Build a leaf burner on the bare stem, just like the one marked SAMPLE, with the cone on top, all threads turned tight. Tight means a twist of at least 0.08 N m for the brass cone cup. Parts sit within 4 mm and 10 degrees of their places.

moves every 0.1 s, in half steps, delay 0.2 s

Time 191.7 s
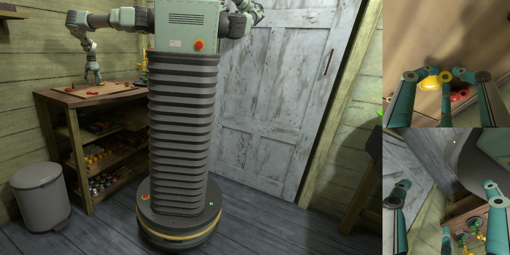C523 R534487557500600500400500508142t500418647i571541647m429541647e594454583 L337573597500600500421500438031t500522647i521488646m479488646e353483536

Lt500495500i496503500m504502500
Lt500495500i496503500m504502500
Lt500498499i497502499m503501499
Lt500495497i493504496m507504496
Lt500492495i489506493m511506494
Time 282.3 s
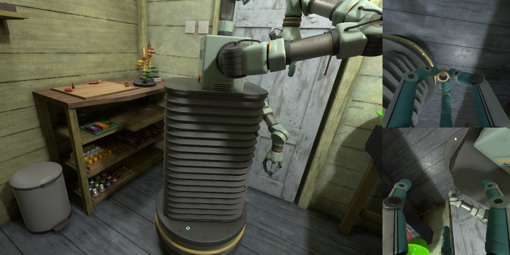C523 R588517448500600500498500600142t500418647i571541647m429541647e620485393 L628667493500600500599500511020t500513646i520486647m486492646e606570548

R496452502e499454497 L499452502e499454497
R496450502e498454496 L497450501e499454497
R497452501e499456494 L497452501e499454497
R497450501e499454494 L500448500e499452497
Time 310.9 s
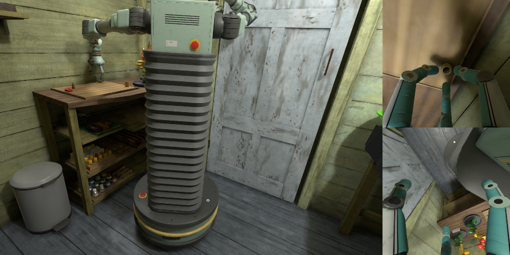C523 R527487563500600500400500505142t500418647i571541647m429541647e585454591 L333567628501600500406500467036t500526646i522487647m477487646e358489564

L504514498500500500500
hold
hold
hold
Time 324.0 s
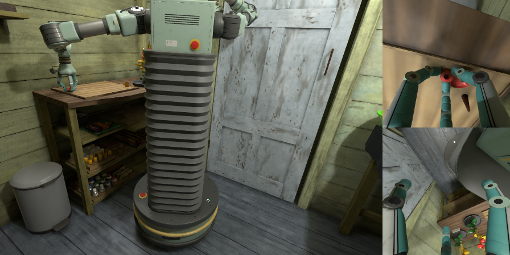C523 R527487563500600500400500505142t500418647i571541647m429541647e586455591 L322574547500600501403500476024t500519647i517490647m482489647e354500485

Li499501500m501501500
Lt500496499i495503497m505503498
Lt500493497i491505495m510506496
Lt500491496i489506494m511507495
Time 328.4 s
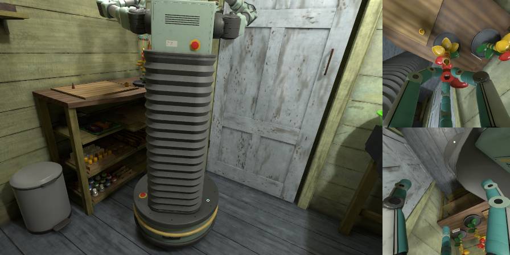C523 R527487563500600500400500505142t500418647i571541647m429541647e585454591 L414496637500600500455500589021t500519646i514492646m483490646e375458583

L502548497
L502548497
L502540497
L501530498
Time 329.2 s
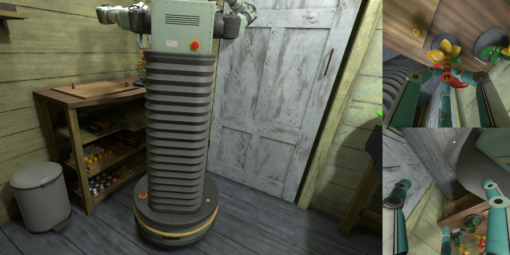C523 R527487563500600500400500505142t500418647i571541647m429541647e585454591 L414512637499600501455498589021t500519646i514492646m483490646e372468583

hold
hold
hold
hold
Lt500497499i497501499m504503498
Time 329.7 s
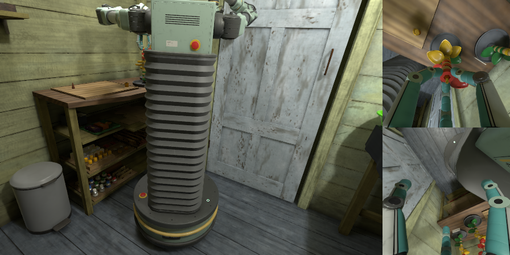C523 R527487563500600500400500505142t500418647i571541647m429541647e585454591 L414513637499600501455498589021t500519646i514492646m483490646e372469583

Lt500499500i499500500m501500500
Lt500501500i501499500m499499500
Lt500503500i502499500m498499500
Lt500504500i504498500m497498500
Lt500507500i508496500m494497500
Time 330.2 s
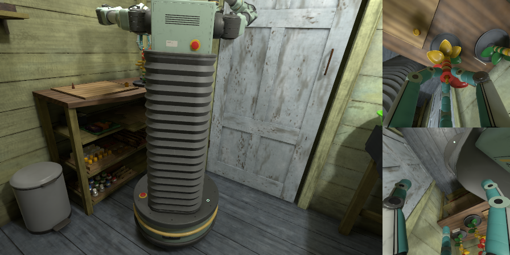C523 R527487563500600500400500505142t500418647i571541647m429541647e585454591 L414513637499600501455498589024t500520647i515491646m481489646e372469583

Lt500509500i510494500m492496500
Lm494497500
Li505497500
hold
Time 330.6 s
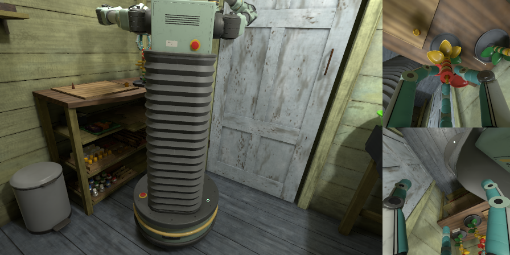C523 R527487563500600500400500505142t500418647i571541647m429541647e585454591 L414513637499600501455498589037t500527647i521488646m476486646e372469583

L502486497
L502462497
L498440489
L486426474
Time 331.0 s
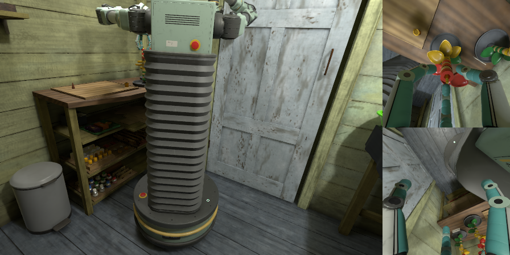C523 R527487563500600500400500505142t500418647i571541647m429541647e585454591 L414512637499600501455498589045t500531647i526485646m473484646e372469583

L470432451500498500500
L449450424500494500500
L434482404500488500500
L425518396500480500500
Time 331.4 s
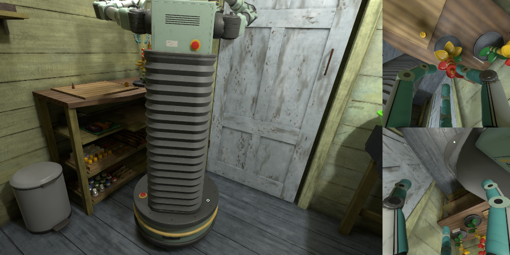C523 R528487563500600500400500505142t500418647i571541647m429541647e585454591 L411501634499600501454498589046t500531647i526485646m473484646e370462579

L432556403498474499500
L446592422498472499500
L462616444498470499500
L476630463498470499500
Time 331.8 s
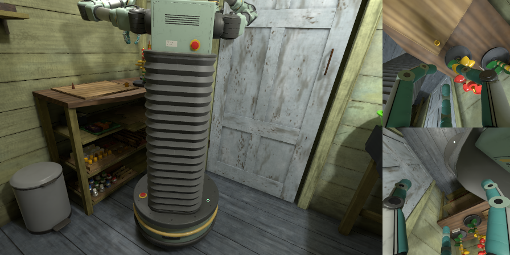C523 R527487563500600500400500505142t500418647i571541647m429541647e585454591 L397505614499600501443498582046t500531647i526485646m473484646e357466563

L486634474498470499500
L490638479498470499500
L490632482500472500500
L491622485501476498500
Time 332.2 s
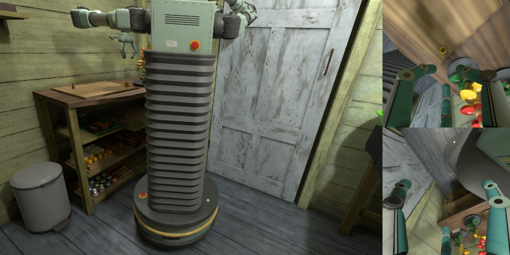C523 R527487563500600500400500505142t500418647i571541647m429541647e585455591 L392526608499600500430499571046t500531647i526485646m473484646e351477552

L493606486501484498500
L496588488501490498500
L497562491
L499530494502498501500
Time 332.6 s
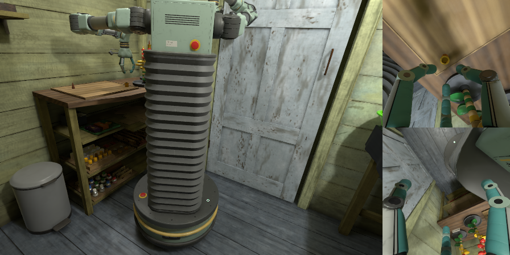C523 R527487563500600500400500505142t500418647i571541647m429541647e585455591 L390552605500600500419500559046t500531647i526485646m473484646e350484548

hold
hold
hold
hold
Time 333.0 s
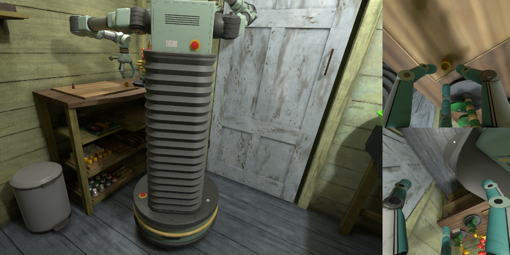C523 R527487563500600500400500505142t500418647i571541647m429541647e585455591 L390558604500600500418500558046t500531647i526485646m473484646e350487548

L502514497
L505530496
L505542496
L504542498
L502538497
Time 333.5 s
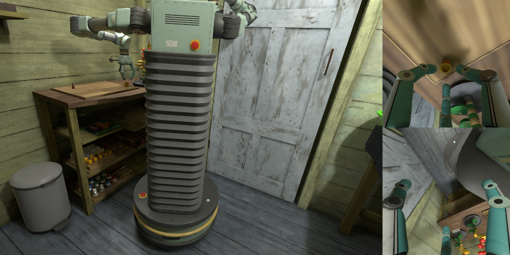C523 R527487563500600500400500505142t500418647i571541647m429541647e585454591 L390561604500600500418500558046t500531647i526485646m473484646e350487548

L502530497
L501516496
L501504498
L501498498
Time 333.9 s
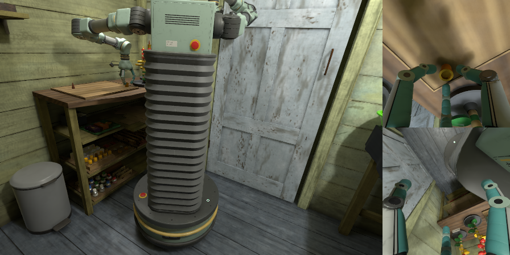C523 R527487563500600500400500505142t500418647i571541647m429541647e585455591 L390569604500600500418500558046t500531647i526485646m473484646e351490549

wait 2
Lt500495500i496502500m504502500
hold
Lt500495500m504502500
Lt500495500i496502500m504503500
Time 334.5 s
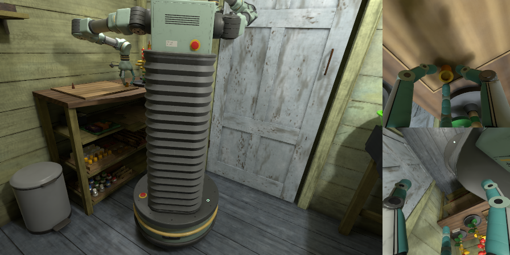C523 R527487563500600500400500505142t500418647i571541647m429541647e585454591 L390570604500600500418500558042t500529647i525486646m474485646e351490549

Lt500495500i496502500m504503500
Lt500495500i496502500m504502500
Lt500495500i496502500m504502500
Lt500501500i496502500m504502500
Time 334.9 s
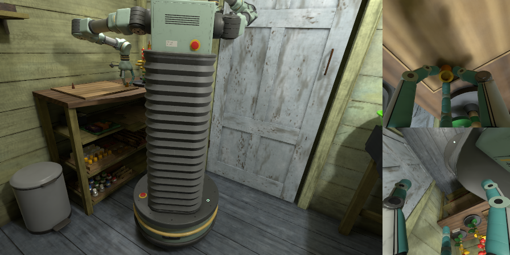C523 R527487563500600500400500505142t500418647i571541647m429541647e585454591 L390570604500600500418500558031t500522647i520488646m479488646e351490549

Lt500501500i501500500m504502500
Lt500497499i498501499m501501499
Lt500493498i494504497m505503497
Lt500492497i491505496m508504496
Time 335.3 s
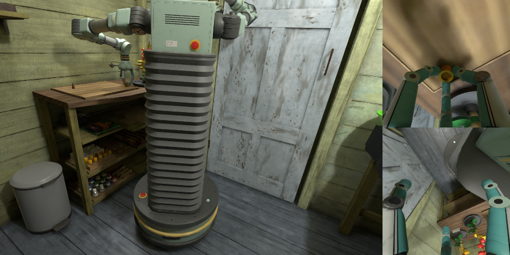C523 R527487563500600500400500505142t500418647i571541647m429541647e585454591 L390570604500600500418500558027t500522647i519489647m482489647e351490549

hold
hold
L502478497m507505497
L501456498
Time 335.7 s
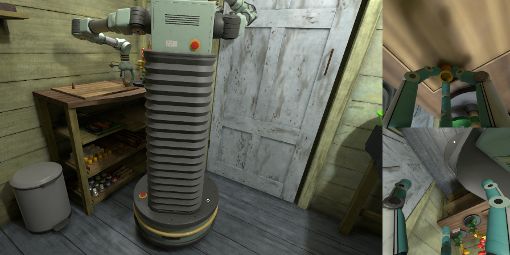C523 R527487563500600500400500505142t500418647i571541647m429541647e585454591 L390570604500600500418500558025t500520646i518489646m483489646e351490549

L503428499500494500500
L503408502500484500500
L508390505500466500500t500493497i491505496m509505496
L510380507500448500500t500492497i490506495m510505495
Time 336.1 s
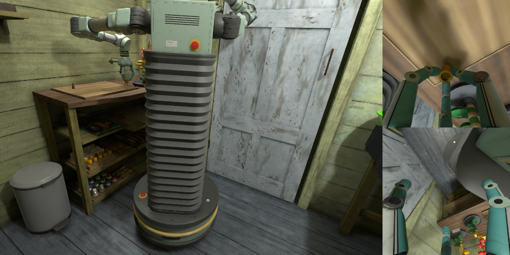C523 R527487563500600500400500505142t500418647i571541647m429541647e585454591 L390561604500600500417500556025t500520646i518489646m482490646e350488548

L512380508500436500500t500491497i489506495m511506495
L509384508500428500500
L509388508498426499500
L509390508498426499500
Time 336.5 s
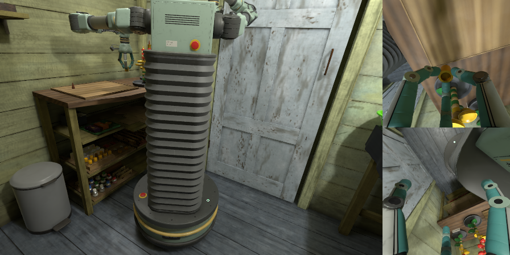C523 R527487563500600500400500505142t500418647i571541647m429541647e585454591 L392540606500600501403500526024t500519646i518489646m483489646e350483548

Re503502499 L511390509500426500500e513466532
L511390509500426500500
L514392512500426500500
L518394516500426500500
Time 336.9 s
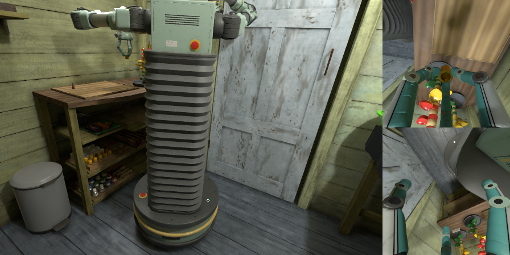C523 R527487563500600500400500505142t500418647i571541647m429541647e585455591 L393520608500600500402500478024t500519647i518489646m483489646e351479552

L528402530500426500500e530446553
L537412546500426500500e538432558
L548432562500426500500e549434568
L557450573500426500500e558448576
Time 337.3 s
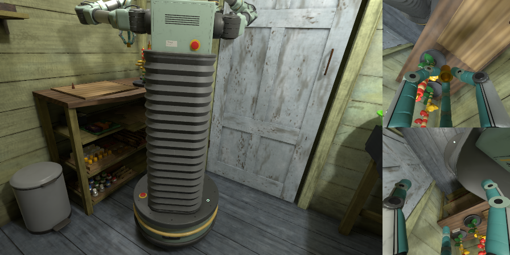C523 R527487563500600500400500505142t500418647i571541647m429541647e585455591 L396504611500600500420500440024t500519647i518489646m483489646e355471560

L565472583500434500500e567466584
L567484587500444500500
L561494578500464500500
L549496563502480501500i488505495
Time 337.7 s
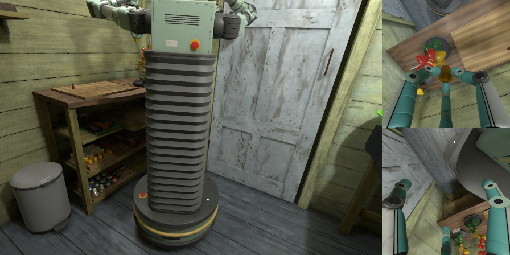C523 R527487563500600500400500505142t500418647i571541647m429541647e585454591 L405494624500600500456500410024t500519647i518489646m483489646e365460573

L531496537
hold
hold
hold
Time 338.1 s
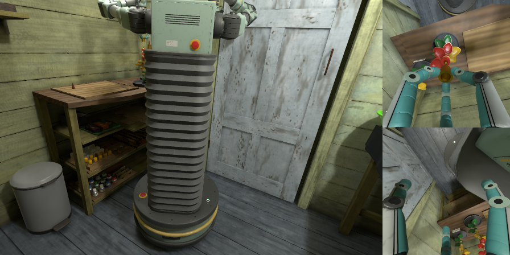C523 R528487564500600500400500505142t500418647i571541647m429541647e585454592 L415493638500600499472499404024t500519647i518488646m483489646e376458584

hold
L501512498
L501528498
L499538497
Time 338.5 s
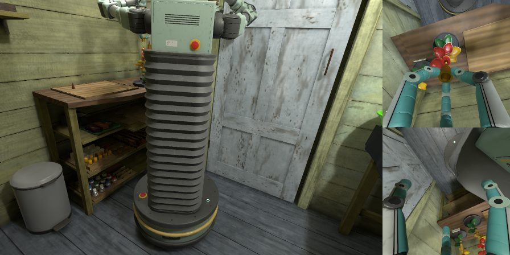C523 R527487563500600500400500505142t500418647i571541647m429541647e585454592 L415493637500600500472500404024t500519647i517488646m483489646e376458584

L499536497
L501528496
L502522497
L502514497t500491496i489506495m511505495
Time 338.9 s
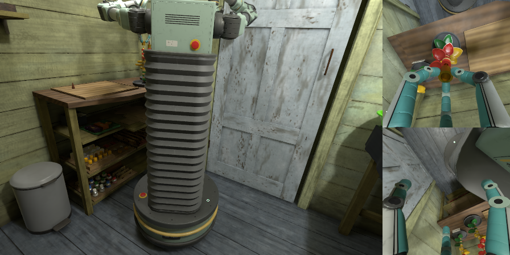C523 R527487563500600500400500505142t500418647i571541647m429541647e585454592 L415501638500600500471500404024t500519647i517488646m483489646e375463584

L502510497
L501506498
L501506498
hold
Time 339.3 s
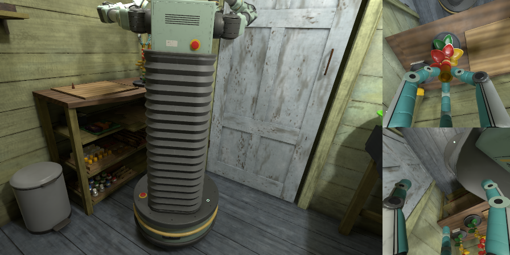C523 R527487563500600500400500505142t500418647i571541647m429541647e585454592 L415504637500600500472500404024t500519646i518488646m483489646e374466584

hold
hold
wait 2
L503498499500548500500t500487494i484509492m515508492
L503498499502596501500t500485493i481510490m518510491
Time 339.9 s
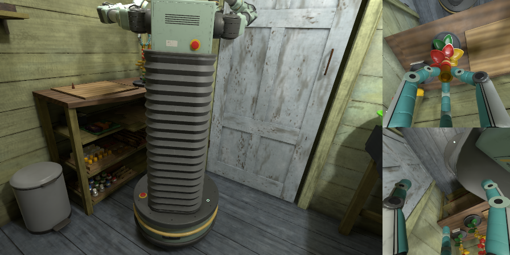C523 R527487563500600500400500505142t500418647i571541647m429541647e585454592 L414505637500600500472500404024t500519646i518488646m483489646e374466584

L503498499502628501500
L503498499502636501500t500485492
L503498499500636500500m518509490
L504498501500636500500
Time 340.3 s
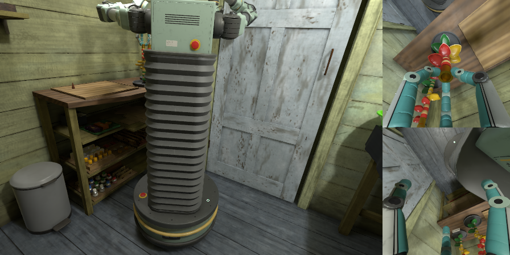C523 R527487563500600500400500505142t500418647i571541647m429541647e585454592 L414505638499600501431500428023t500519646i517489646m483490646e373464583

L504498501500636500500
L506498499502638501500
L506498499502638501500
L507498497502638501500
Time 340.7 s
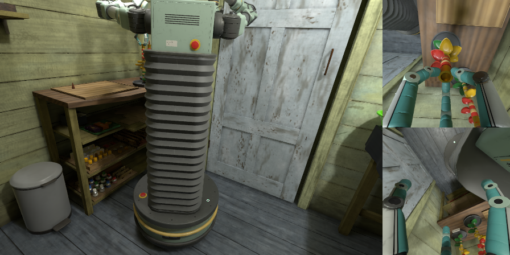C523 R527487563500600500400500505142t500418647i571541647m429541647e585454592 L414505638500600501400500506023t500519646i517489646m483490646e373460582

L507498497500636500500
L507498497500636500500
L508498495500636500500
L508498495502638501500
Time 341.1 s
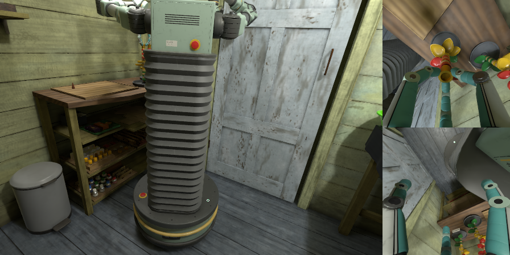C523 R527487563500600500400500505142t500418647i571541647m429541647e585454592 L415505638500600501440500580023t500519646i517489646m484489646e373457581

L506498494502638501500
L506498494500638500500
L504498493500638500500
L504498493500638500500
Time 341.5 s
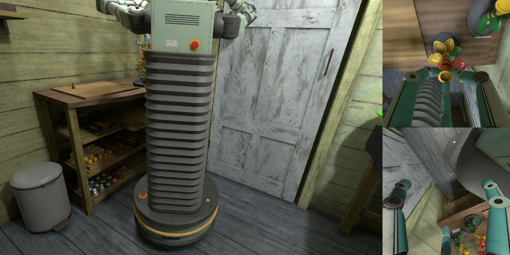C523 R527487563500600500400500505142t500418647i571541647m429541647e585454592 L415505638501600500512499599023t500518646i517488646m484489646e374454580

L504498493500636500500
L503498492500636500500
L502498494500636500500
L502498494500636500500
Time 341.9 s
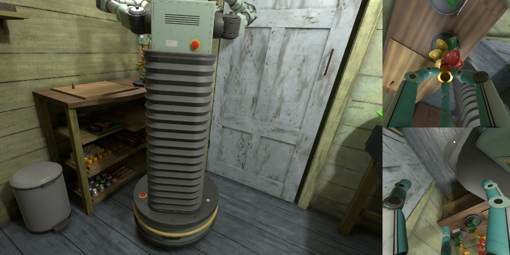C523 R527487563500600500400500505142t500418647i571541647m429541647e585454592 L415505638501600500584500554023t500518646i518488646m484489646e374451580

L501498496500636500500
L501498496500636500500
L501498496500636500500
L499498497499628502500
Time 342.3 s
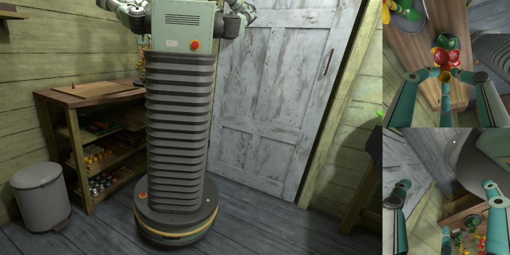C523 R527487563500600500400500505142t500418647i571541647m429541647e585454592 L415505637500600500592500461023t500518645i517488646m484489646e375449579

L501498498499588502500
L501498498500542500500
Li481512489m517509491
L502498497500502500500
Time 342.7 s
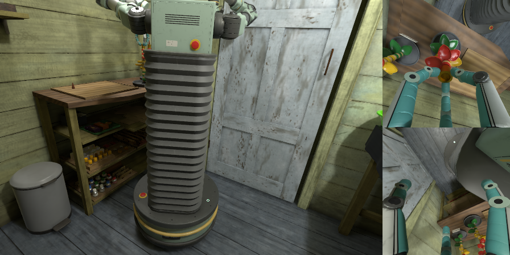C523 R527487563500600500400500505142t500418647i571541647m429541647e585454592 L415505637499600499538500408023t500518645i517488646m483489646e375447579

hold
Lt500490496i485509493m514507494
L501498498500498500500t500496499i495503498m505503498
L503498499501488498500t500501500i501500500m499500500
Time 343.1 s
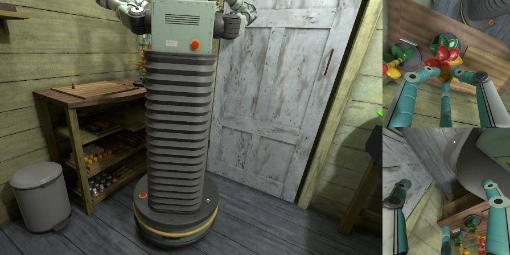C523 R527487563500600500400500505142t500418647i571541647m429541647e585454592 L415505637500600500533500406023t500518645i517488646m483489646e375447579

L503498499501450498500t500502500i502499500m498499500
L503498499501410498500t500503500i503498500m498499500
L501498498500382500500t500503500i503498500m497498500
L501498498500372500500
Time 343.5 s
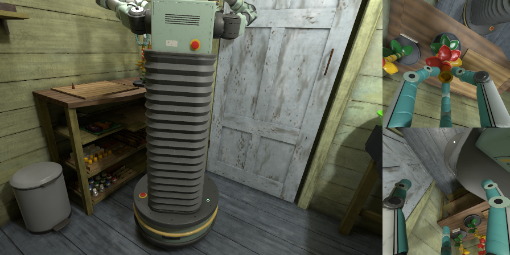C523 R527487563500600500400500505142t500418647i571541647m429541647e585454592 L415505637500600500543500410027t500520646i519488646m481488646e375447579

L502496497500368500500t500502500i501499500
L502496497500366500500t500502500i501500500m499500500
L502498497500366500500t500503500m499501500
L501498498500366500500
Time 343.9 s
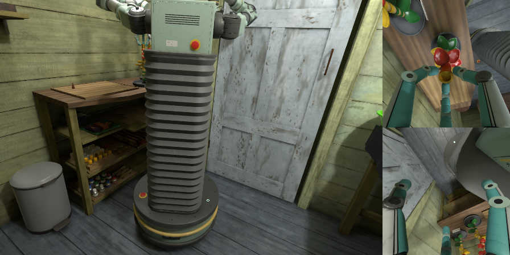C523 R527487563500600500400500505142t500418647i571541647m429541647e585454592 L415505638500600500594500467033t500523646i521486646m479486646e375449579

L501498498500368500500i501500500m499500500
L502496497500368500500
L502496497500368500500
L502496497500366500500
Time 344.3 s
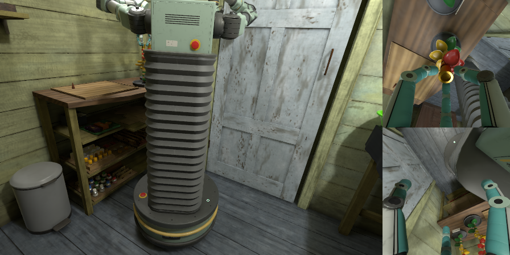C523 R527487563500600500400500505142t500418647i571541647m429541647e585454592 L415505638500600500587500549036t500526646i522486646m478487646e374451580

L502498497500366500500
L502496497500368500500
L502498497500368500500
L501496498500368500500
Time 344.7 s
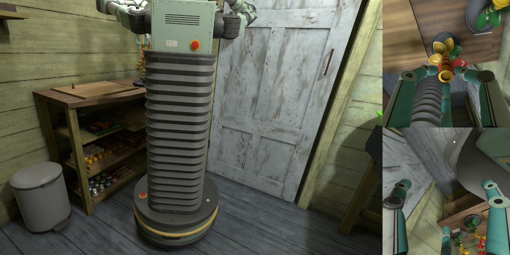C523 R527487563500600500400500505142t500418647i571541647m429541647e585454592 L415505638500600500510500600037t500526646i523486646m477487646e374454580

L501498498500366500500
L501498498500366500500
L502498497500366500500
L502496497500368500500
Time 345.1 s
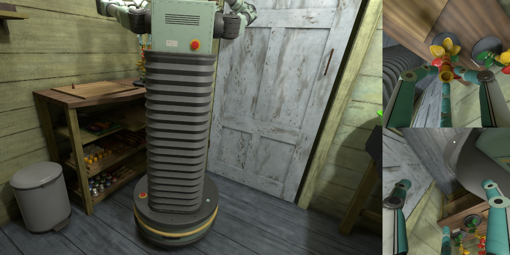C523 R527487563500600500400500505142t500418647i571541647m429541647e585454592 L415505638500600500432500573037t500526646i523486646m477487646e373457581

L502496497500368500500
L501496498500368500500
L502498497500366500500
L502498497500374500500
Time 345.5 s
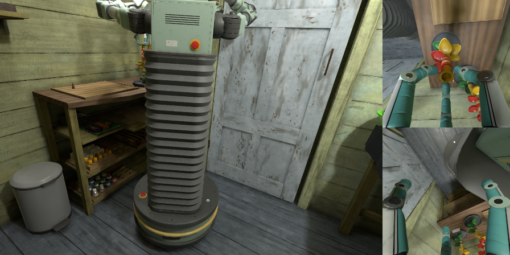C523 R527487563500600500400500505142t500418647i571541647m429541647e585454592 L415505638500600500400500497037t500526646i523486646m477487646e373460582

L502498497500414500500
hold
L501496498500490500500
hold
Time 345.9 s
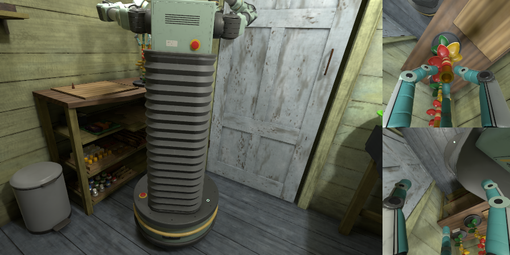C523 R527487563500600500400500505142t500418647i571541647m429541647e585454592 L415505638500600500425500434037t500526646i523486646m477487646e373464583

hold
Lt500496500i497503500m504503500
hold
Lt500496500i497502500
Lt500496500i496502500m504502500
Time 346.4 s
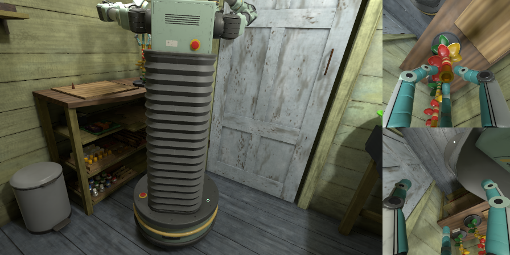C523 R527487563500600500400500505142t500418647i571541647m429541647e585454592 L415505638500600500426500433036t500526646i523486646m477487646e374464583

Lt500501500i496502500m501500500
Lt500499500i499500500m501501500
Lt500494498i494504497m508505496
Lt500489496i488507494m514508493
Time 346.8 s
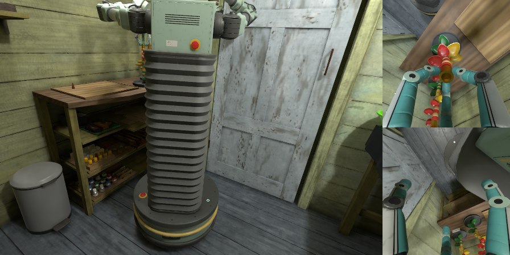C523 R527487563500600500400500505142t500418647i571541647m429541647e585454592 L415505638500600500426500433028t500523647i519489647m481489647e374464583

L502498497500526500500t500491496i489506495m512507494
L502498497500572500500t500490496i488507494m513507494
L502496497500614500500
L502496497500634500500i489507494
L502496497500638500500t500489495i488508493m515508492
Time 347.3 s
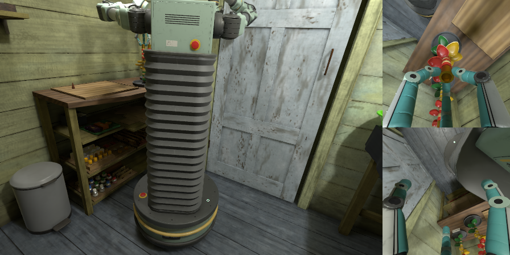C523 R527487563500600500400500505142t500418647i571541647m429541647e585454592 L415505638500600500415500447025t500521646i517490646m482490646e373463583

L502498497500638500500t500487494i486509492m517509491
L502498497500638500500t500486493i484510491m519509490
L502496497500638500500
L504496498500638500500
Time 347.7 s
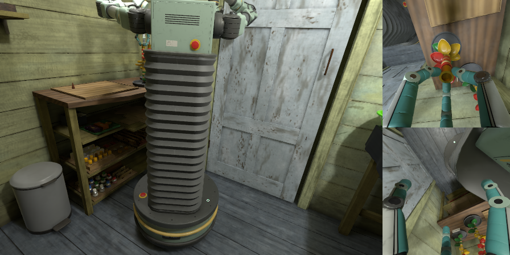C523 R527487563500600500400500505142t500418647i571541647m429541647e585454592 L415505638500600500402500520024t500521646i517490646m482491646e373459582

L504496498500638500500
L504496498500638500500
L504496498502638501500
L504496498502638501500
